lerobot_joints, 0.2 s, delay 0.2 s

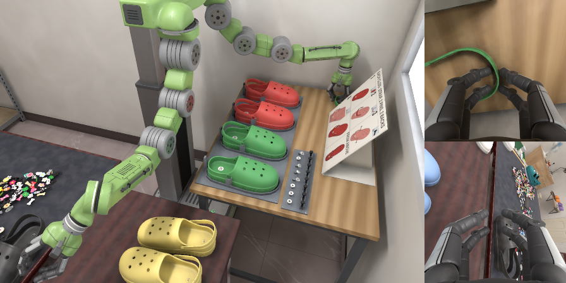R joints 91 23 35 52 -11 -76 92, -47 -889 145, -49 -65 -57, -72 -7 69, 21, tips 18 -19 147, 18 19 147, -18 19 147, -18 -19 147. L joints 16 43 21 31 39 -117 12, 648 362 13, 0 0 -100, -98 18 0, 13, tips 18 14 146, 18 -15 146, -18 -14 147, -18 14 147. Torso joints 618. Base. Camera 530 -1086 898, -27 70 -66, 94 34 -3
{"right_j1.pos": 90.6, "right_j2.pos": 22.8, "right_j3.pos": 34.8, "right_j4.pos": 51.7, "right_j5.pos": -11.1, "right_j6.pos": -75.9, "right_j7.pos": 92.1, "right_grip.pos": 17, "right_thumb_x.pos": 18.4, "right_thumb_y.pos": -18.6, "right_thumb_z.pos": 146.9, "right_index_x.pos": 18.4, "right_index_y.pos": 18.9, "right_index_z.pos": 146.8, "right_middle_x.pos": -18.4, "right_middle_y.pos": 18.9, "right_middle_z.pos": 146.8, "right_ring_x.pos": -18.4, "right_ring_y.pos": -18.9, "right_ring_z.pos": 146.8, "left_j1.pos": 16.3, "left_j2.pos": 43.1, "left_j3.pos": 20.9, "left_j4.pos": 31.2, "left_j5.pos": 39.1, "left_j6.pos": -116.6, "left_j7.pos": 12.3, "left_grip.pos": 11, "left_thumb_x.pos": 18.2, "left_thumb_y.pos": 14.4, "left_thumb_z.pos": 146.3, "left_index_x.pos": 18.4, "left_index_y.pos": -15.1, "left_index_z.pos": 146.2, "left_middle_x.pos": -18.4, "left_middle_y.pos": -13.8, "left_middle_z.pos": 146.6, "left_ring_x.pos": -18.4, "left_ring_y.pos": 13.7, "left_ring_z.pos": 146.6, "t1.pos": 617.6, "forward.pos": 0.0, "left.pos": 0.0, "turn_left.pos": 0.0}

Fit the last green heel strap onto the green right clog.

{"right_j1.pos": 90.6, "right_j2.pos": 22.8, "right_j3.pos": 34.8, "right_j4.pos": 51.7, "right_j5.pos": -11.1, "right_j6.pos": -75.9, "right_j7.pos": 92.1, "right_grip.pos": 17, "right_thumb_x.pos": 18.4, "right_thumb_y.pos": -18.4, "right_thumb_z.pos": 146.5, "right_index_x.pos": 18.4, "right_index_y.pos": 19.2, "right_index_z.pos": 146.8, "right_middle_x.pos": -18.4, "right_middle_y.pos": 19.2, "right_middle_z.pos": 146.8, "right_ring_x.pos": -18.4, "right_ring_y.pos": -19.2, "right_ring_z.pos": 146.8, "left_j1.pos": 16.3, "left_j2.pos": 43.1, "left_j3.pos": 20.9, "left_j4.pos": 31.2, "left_j5.pos": 39.1, "left_j6.pos": -116.6, "left_j7.pos": 12.3, "left_grip.pos": 1, "left_thumb_x.pos": 18.2, "left_thumb_y.pos": 7.9, "left_thumb_z.pos": 146.3, "left_index_x.pos": 18.4, "left_index_y.pos": -8.8, "left_index_z.pos": 146.3, "left_middle_x.pos": -18.4, "left_middle_y.pos": -7.4, "left_middle_z.pos": 146.6, "left_ring_x.pos": -18.4, "left_ring_y.pos": 7.2, "left_ring_z.pos": 146.6, "t1.pos": 617.6, "forward.pos": 0.1, "left.pos": 0.0, "turn_left.pos": 0.0}
